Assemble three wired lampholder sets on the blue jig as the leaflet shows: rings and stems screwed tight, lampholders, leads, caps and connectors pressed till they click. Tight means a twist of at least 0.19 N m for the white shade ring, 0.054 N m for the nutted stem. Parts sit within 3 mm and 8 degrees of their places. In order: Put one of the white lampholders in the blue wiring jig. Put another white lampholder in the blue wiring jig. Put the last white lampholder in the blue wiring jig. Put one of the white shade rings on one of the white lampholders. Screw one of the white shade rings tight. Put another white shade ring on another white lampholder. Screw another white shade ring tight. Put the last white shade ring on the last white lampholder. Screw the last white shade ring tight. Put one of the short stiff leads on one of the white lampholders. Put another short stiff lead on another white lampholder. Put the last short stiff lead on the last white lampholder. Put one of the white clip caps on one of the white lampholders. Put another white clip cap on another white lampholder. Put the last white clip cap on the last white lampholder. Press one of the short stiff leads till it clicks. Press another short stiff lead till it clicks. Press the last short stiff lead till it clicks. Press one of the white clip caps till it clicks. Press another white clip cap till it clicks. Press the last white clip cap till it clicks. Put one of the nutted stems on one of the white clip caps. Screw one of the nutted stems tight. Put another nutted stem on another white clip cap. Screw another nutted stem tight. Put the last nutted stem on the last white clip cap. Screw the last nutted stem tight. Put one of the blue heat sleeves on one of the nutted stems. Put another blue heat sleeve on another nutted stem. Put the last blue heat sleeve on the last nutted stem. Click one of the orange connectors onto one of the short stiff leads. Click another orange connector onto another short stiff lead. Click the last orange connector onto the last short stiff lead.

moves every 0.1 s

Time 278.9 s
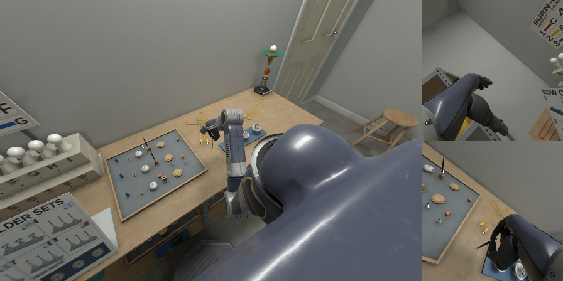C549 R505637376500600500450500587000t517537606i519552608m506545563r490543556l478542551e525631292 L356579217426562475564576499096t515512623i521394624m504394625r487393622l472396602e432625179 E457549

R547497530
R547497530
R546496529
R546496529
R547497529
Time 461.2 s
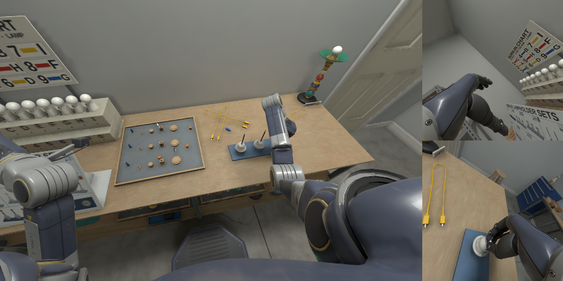C554 R592651371500600500599500486001t515539624i523553625m505556626r490542556l478542551e563616298 L371578297424562518554577465096t515512623i521394624m504394625r487393622l472396602e415623225 E489554

R500499499500500500500t501507498i499497499m501495498r499502499
hold
Rm500495497r500501500
Rt501507498i499497499l501499501
R500499500500497500500t500503499i500499499m500497498r500498502l501498502
R500499500500490500500t500498500i500504500m500502499r500499504l501497504
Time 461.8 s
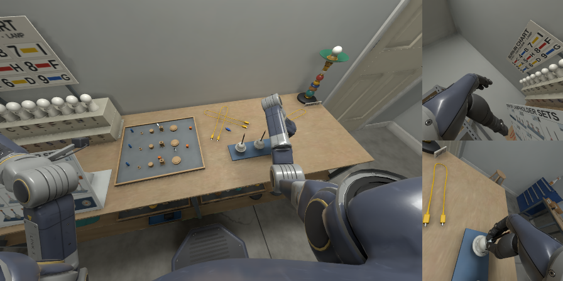C554 R592651371500600499599499489002t515538624i524554625m506556626r490542557l478541552e563616298 L371578297424562518554576465096t515512623i521394624m504394625r487393622l472396602e415623225 E489554

R501499499500470501500t500494500i500506500m500504499r500498508l500499505
R501499499501451501500i500506500m500505499r500499507l500499504e511522459
R500500497501443500500
R500500497500442500500m500501500r500500502l500500502
R500499498500444500500r500500502
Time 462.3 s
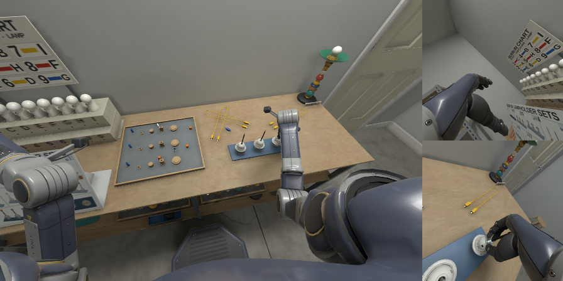C553 R592651371500600499568501573013t515533624i524561625m506561625r490541565l478540557e567625280 L371578297424562518554577465096t515512623i521394624m504394625r487393622l472396602e415623225 E489554

R500499500501445500500l501500502e516503479
R501500500501446500500e530496485
R502500498501447501500
R502500498500446501500l500500501
R501500499500444501500
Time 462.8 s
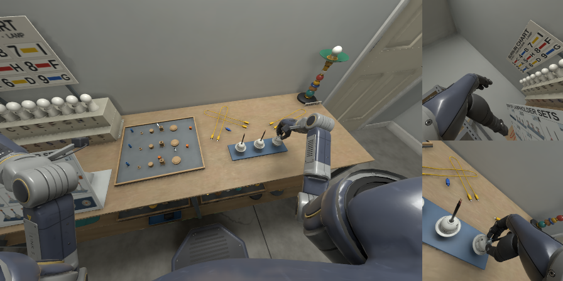C553 R592651371502600500474501596013t515533624i524561625m506561625r490540566l479539559e580622275 L371578297424562518554577465096t515512623i521394624m504394625r487393622l472396602e415623226 E489554

R501499499500443501500
R501499499500442501500
R500499500500444501500
R500498500500448501500
R500497499500456501500
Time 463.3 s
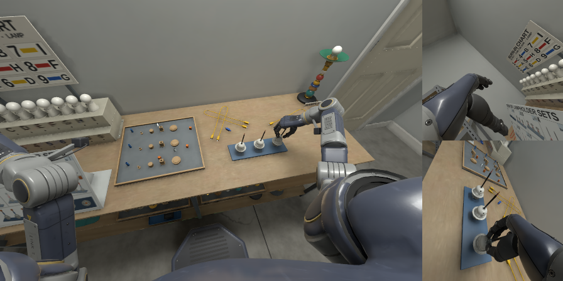C554 R592651371501600501404500528013t515533624i524561625m506561625r490540566l478539560e593604293 L371578297424562518554577465096t515512623i521394624m504394625r487393622l472396602e415623225 E489554

R499497499500475501500
hold
hold
hold
hold
R500500499i500499500m500499500
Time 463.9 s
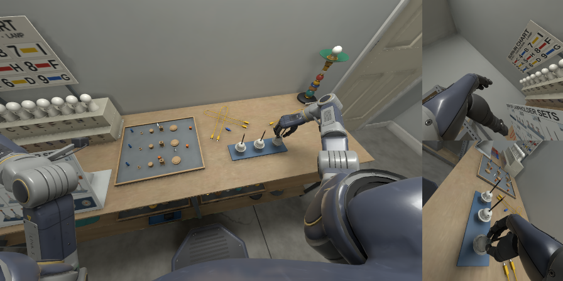C554 R592651371500600501401500515013t515533624i524561625m506561625r490540566l478539560e594598300 L371578297424562518554577465096t515512623i521394624m504394625r487393622l472396602e415623225 E489554

R500500499500501500500t500503500i500496500m500496500
R500499499500503500500
R500499499500504500500t500503500i500496500m500496500
R499499498500508500500t500503500i500496500m500496500
R499499498500514500500i500496500m500495500e502512484
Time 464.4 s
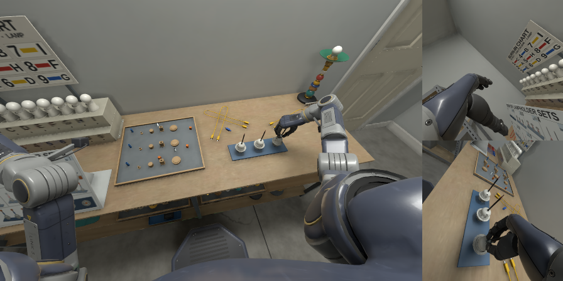C554 R592651371500600500402500522005t515536624i524556625m506556625r490540566l478539560e594600298 L371578297424562518554577465096t515512623i521394624m504394625r487393622l472396602e415623225 E489554

R500500498500530500500t500499500i500495500m500501500
R500501498500546500500t500501500i500499500m500498499
R500500498500554500500t500505499i499499499m499496498r500500499l500500499
R500499499500556500500t501510497i499498498m499493497r500500497l501500497
R500500499500556500500t501511496i499496498
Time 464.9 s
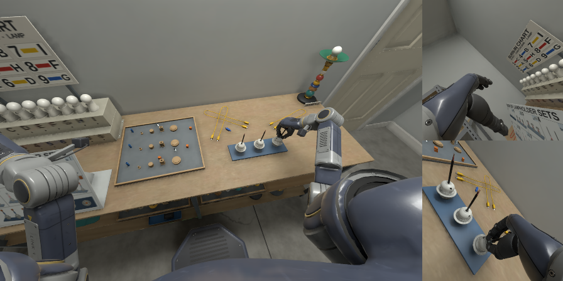C553 R592651371500600500449500586003t515537624i524553625m506557626r490540565l478539558e587617279 L371578297424562518554577465096t515512623i521394624m504394625r487393622l472396602e415623225 E489554

R499500499500555499500m500492497r500500497
R499499499500554499500r500500497l501500498
R499499500500552500500l500500498e472512499
R499499500500552500500m499491496r500500497l500500498e471507510
R499500499500553500500t500509497m499492496r500500497l500500498
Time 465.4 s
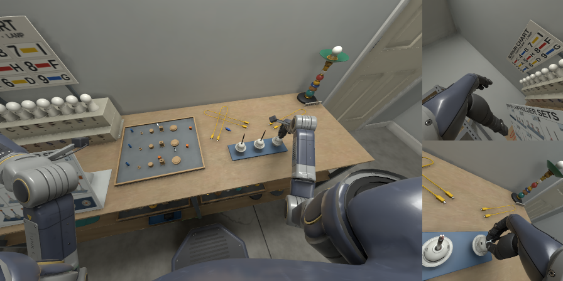C554 R592651371500600500545500589001t515538623i524553625m506557626r490540561l479540555e570626275 L371578297424562518554576465096t515512623i521394624m504394625r487393622l472396602e415623225 E489554

R499500499499555500500
R500500500499556500500r500501497l500501498
R500500500499557500500
R500499500499558500500
R500499500499545500500r500501499l500501499
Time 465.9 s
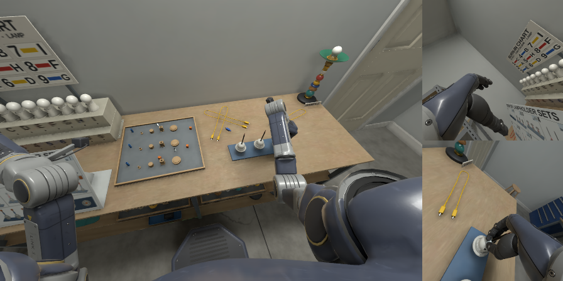C554 R592651371500600500600500504001t515538623i524552624m506556626r490541557l478540552e565619293 L371578297424562518554577465096t515512623i521394624m504394625r487393622l472396602e415623225 E489554

R499499499500521499500
R499499499500505500500
R500499499t501505499i499499500m500494497r499501499l500501499
hold
R500499499500499500500t500503500i500499500m500497499
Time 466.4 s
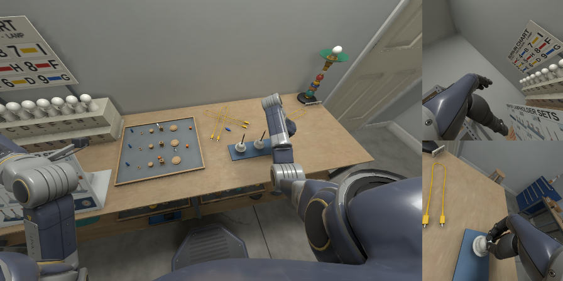C554 R592651371500600499599500485002t515538624i523553625m506556626r490542556l478542551e564616298 L371578297424562518554577465096t515512623i521394624m504394625r487393622l472396602e415623225 E489554

R500499499500497500500t500501500m499500500r501499501l500499501
R500499499500483500500t500499499i500501499m500502500
R500500498500461501500t500497499i500502499m500503499e510520466
R500500498501446501500i500503500m500504500
R500499498501441500500t500497500i500503500
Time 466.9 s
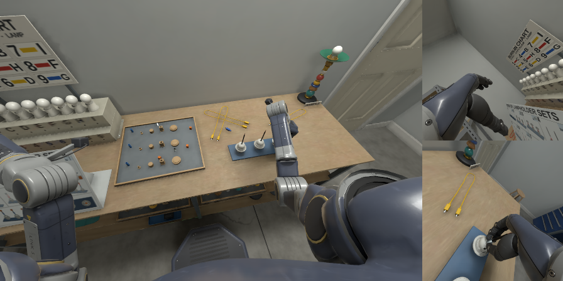C554 R592651371499600499594501535007t515536623i524555624m506559626r491541557l478541552e567622286 L371578297424562518554576465096t515512623i521394624m504394625r487393622l472396602e415623225 E489554

R500499498501442500500t500500501
R501499499501444500500i500503500m500502500r500500501l501500501e509506473
R501499500501446500500t500501500e522499481
R501499499501447500500t500499500r500499502l501499502
R502500498501446500500i500502501m501500500r499499504l500498503e529490500
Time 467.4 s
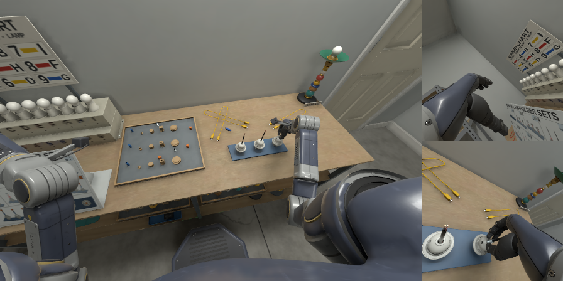C554 R592651371501600499517501599010t515535624i524559625m506562626r491541558l479541553e575625274 L371578297424562518554576465096t515512623i521394624m504394625r487393622l472396602e415623225 E489554

R501499499501445501500r499499504l500498503
R502499499500444501500t500499500m501499499r500499503l501498503
R501498500500442501500t500499500m500499499r500500502l501499502
R501498500500442501500r500500502e532460538
R501498500500445501500r500500502l500500501
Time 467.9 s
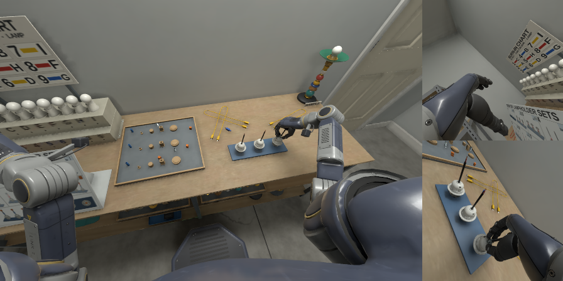C554 R592651371501600500422501563012t515533624i524560625m506561625r490540563l479538557e592611286 L371578297424562518554577465096t515512623i521394624m504394625r487393622l472396602e415623225 E489554

R501498500500449501500r500500502l500500501
R499497500501464501500r500500502l500500501
R499497499501484501500
R500498498l500501501
hold
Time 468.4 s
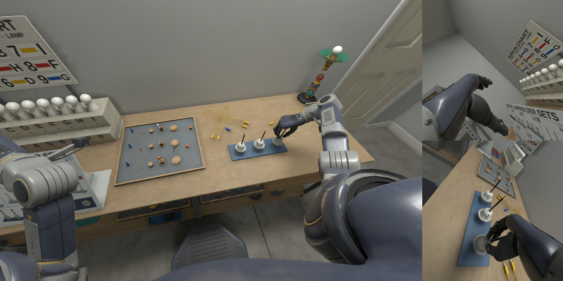C554 R592651371500600501401500514012t515533624i524560625m506561625r490540566l479538559e594597299 L371578297424562518554577465096t515512623i521394624m504394625r487393622l472396602e415623225 E489554

Rl500501501
hold
Rt500504500i500495500m500495500
hold
R500499499500501500500i500494500m500495500
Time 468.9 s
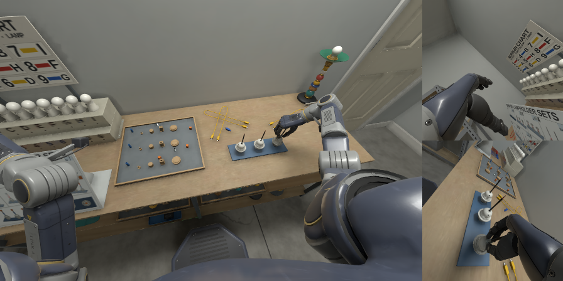C554 R592651371500600501401500515006t515536624i524557626m506558625r490540566l479539559e594597300 L371578297424562518554576465096t515512623i521394624m504394625r487393622l472396602e415623225 E489554

R500499499500503500500t500503500i500494500
R500500499500505500500t501500500i500498500m500499500
R500500498500508500500t501504498i499498498m500497498r500501499l500500499
R500500498500515500500t501509497i498497498m500495497r500500497l500500497
R500500499500531499500t501507498i499497498m500496498l501500497
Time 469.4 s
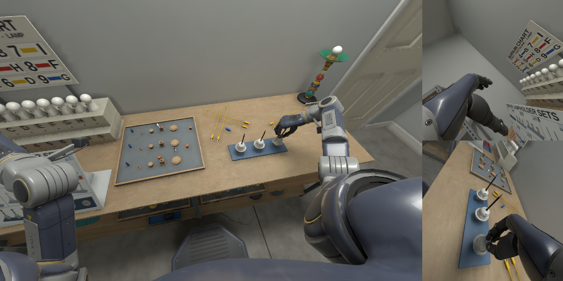C554 R592651371500600500404500529003t515537624i524554625m507557625r490540565l478539558e594601295 L371578297424562518554576465096t515512623i521394624m504394625r487393622l472396602e415623225 E489554

R500500498500546499500t501507498m499495498r500500497e492537458
R500500498500554500500t501508498i499496499r500500497l501501498
R499500498500556500500t501509497i499495498m499494497r500500497l500500498
R499500499500556500500r500500497l500500498
R499500500500555500500t501509497m500493497r500500497l500500498
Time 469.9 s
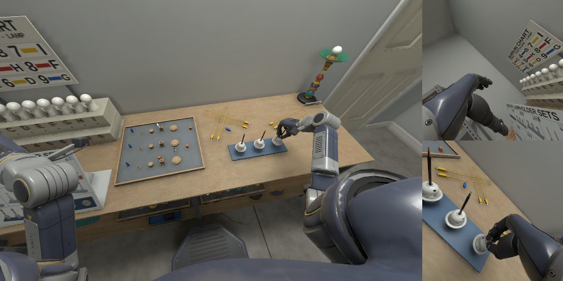C554 R592651371500600500469501595002t515539623i524553625m506557625r490540560l479540555e584620276 L371578297424562518554576465096t515512623i521394624m504394625r487393622l472396602e415623225 E489554

R499499500500554500500l500501498
R499499499500554500500i499496499r500501498l500501498
R499499500500554499500
R499499500500554499500
R500499500500554500500r499501499l500501499e496492528
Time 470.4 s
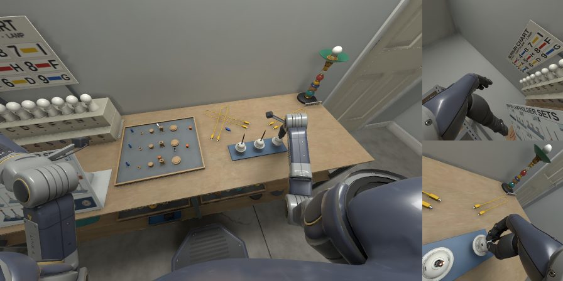C554 R592651371500600500565500576001t514539623i524552625m506558626r491541558l479541552e572625276 L371578297424562518554576465096t515512623i521394624m504394625r487393622l472396602e415623225 E489554

R501500500499554500500
R501499500500537499500
R500499499500515499500t505509497m500492496r500501499
hold
R501499498
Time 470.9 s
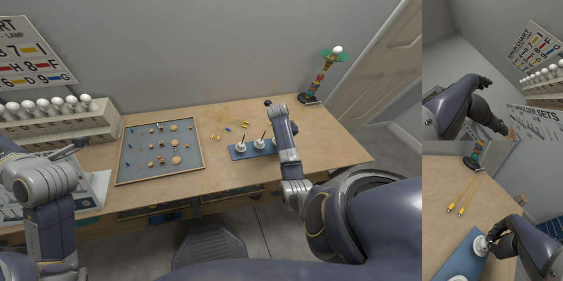C554 R592651371501600500595499532000t513539623i524551624m507558626r490542556l478542551e571621286 L371578297424562518554576465096t515512623i521394624m504394625r487393622l472396602e415623225 E489554

Rt505508498i499499500m499492497r500501499
R501499499500499500500t502503499m500497499r500501500
R501499499500495500500t499500500i500501500m500501500r500499500
R501500498499478500500t499498500i500502500m500502500r500499500
R501500498499458501500t499497500i500504500m500504500
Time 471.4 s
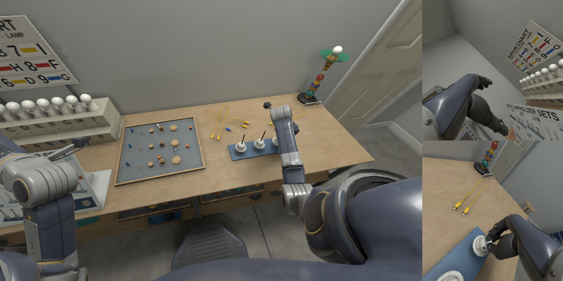C554 R592651371500600499585500553003t513537624i524552625m506559626r490542556l478542551e572622283 L371578297424562518554576465096t515512623i521394624m504394625r487393622l472396602e415623225 E489554

R501500498500448501500t500497500i500504500m500504500e507509468
R501500498501446500500
R501500499501446500500t500499500i501502500
R500500499501446500500
R500500499501445501500
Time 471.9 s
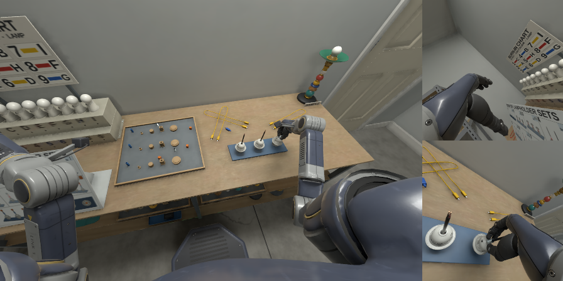C554 R592652371501600499502501600010t513535624i525557625m506563626r490542556l478542551e577624273 L371578297424562518554576465096t515512623i521394624m504394625r487393622l472396602e415623225 E489554

R500500500501445501500
R501499500502459501500e527483512
R501498499502480501500
Rr500500501
Ri499500500
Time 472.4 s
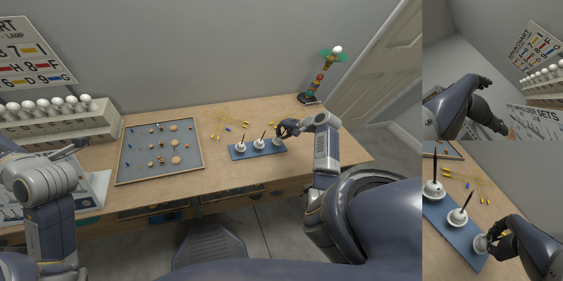C554 R592652371500600501455500589010t513535624i525557625m506563626r490541557l478542551e587618277 L371578297424562518554577465096t515512623i521394624m504394625r487393622l472396602e415623225 E489554

Ri499501500l500500501
Rt501499500i499503500r500499504l500500503
Rt502503501i500497501m500494499r500499509l501497508
Ri500497501
Ri500496500m500494499
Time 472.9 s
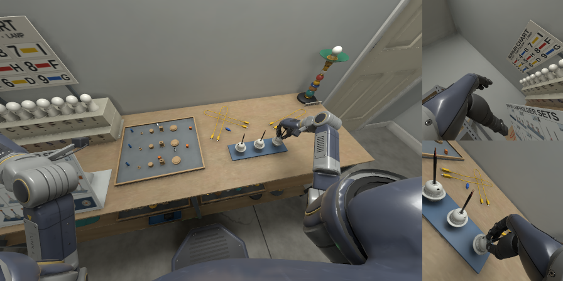C554 R592652371500600501455499589005t514536625i524556626m506558625r490540565l479539559e587618277 L371578297424562518554577465096t515512623i521394624m504394625r487393622l472396602e415623225 E489554

Rt501501500i500499499m500495500
Rt501500500m500495500
Rt501505499i499497500m500498499
Rt501510497i499495499m499497497r500500498l500501498
Rt501512496i499494498m499496497r500500497l501500497
Rt501507498i499497499m500496498l501500497
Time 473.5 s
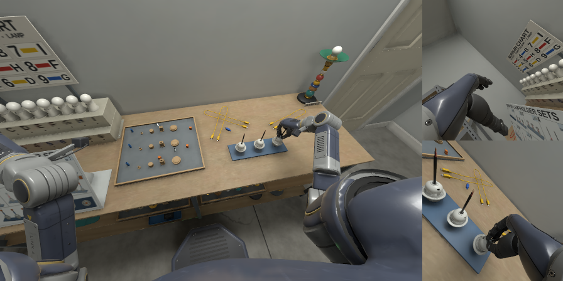C554 R592651371500600501455499589002t514538624i524553625m506558626r490540564l479539557e587618277 L371578297424562518554577465096t515512623i521394624m504394625r487393622l472396602e415623225 E489554

Rr500500497l501500497
R500500500m500495498r500500497
R500502499l500500498
R500504499t502507498r500500497l500501498
R500506499t502509497i500497499
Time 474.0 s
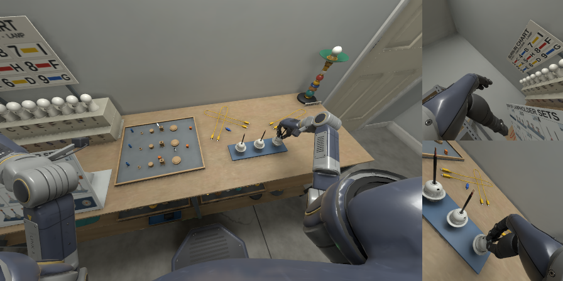C553 R592652371500600501455499589003t514537625i523553625m506557625r490540560l479540554e587618277 L371578297424562518554577465096t515512623i521394624m504394625r487393622l472396602e415623226 E489554

R500508499499504500500t502510497r500501497l500501498
R500509499499516500500
R500509499499528500500i499497499m500495498
R500508499499534500500m500496498r499501499l500501499
R500508499499535500500t503507498i499499499m500497499r499502499
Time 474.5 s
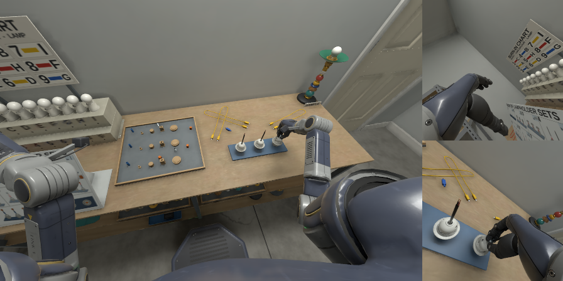C553 R592652372500600501495499600001t512538624i524552625m507557625r490541557l479541552e581623274 L371578298424562518554576465096t515512623i521394624m504394625r487393622l472396602e415623226 E489554

R501508499499535500500t504508497i499499499m500496498r499501500l500501500
R501508499498535500500
R501508499498536500500t506507498r500500501l500500501
R502508499499533500500
R502507498500520500500t508508498m499494498
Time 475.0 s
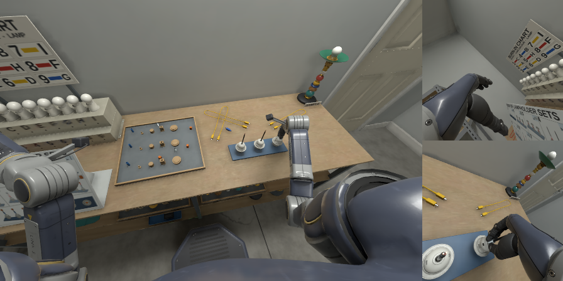C553 R592652372501600501552499585001t509539623i523550624m507558625r490542558l478541552e574625274 L371578298424562518554576465096t515512623i521394624m504394625r487393622l472396602e416623226 E489554

Rt510509498r500501499l500500499
hold
R503507498
Rt507506499m500495499
R503505498t502502500m500499500
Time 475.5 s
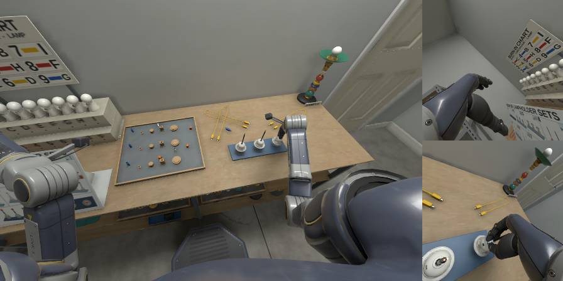C553 R592652372501600501554498584000t510539623i523551624m506559625r490543557l478541551e573626275 L371578298424562518554576465096t515512623i521394624m504394625r487393622l472396602e416623226 E489554

R503503498t500499500i500501500m500501500l500500501
R503501498t500497500i500502500m500502500
R503499498t501496500i500504500m500504500
R503496498499501500500t501495500i501507500m500505500r500499501
R503494499t504492500i501512501m500507500r500498503l501498503
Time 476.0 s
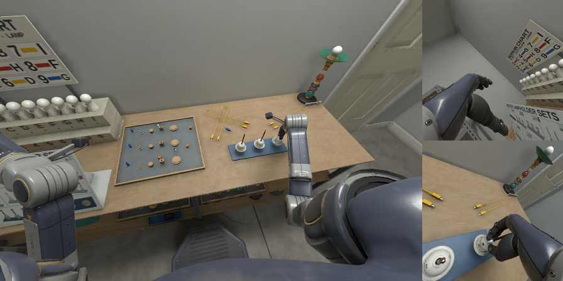C554 R592651371501600500555500584010t509534623i524556623m506563625r490542557l478541552e573625274 L371578297424562518554576465096t515512623i521394624m504394625r487393622l472396602e415623225 E489554

R502495499t504494501i501513502m500504500r500499503l500499503
R500498499t504496501i500507501m500500501r500497504l501499505
Rt503499501i499502501r500498504l501499504
Rm500498500
Rt501503500i500497500m500496499r500501504l501500502
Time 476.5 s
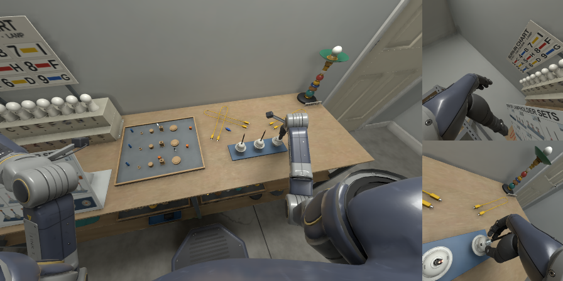C554 R592651371501600500555500583020t515530624i524565625m506564625r490539563l479539558e573625275 L371578297424562518554576465096t515512623i521394624m504394625r487393622l472396602e415623225 E489554

Rt501505499i500499500m500497499
R500500499500498500500t501513497i499496499m500494498r500501500l500500499
R500500499500497500500t500503500i500499500m500499500r500500501l500500501
R500499499500496500500t501508498i499495499m500496499r500500498l500500499
R501499499501492500500t500497501i500501500m500501501r500500501l500500501e505499497
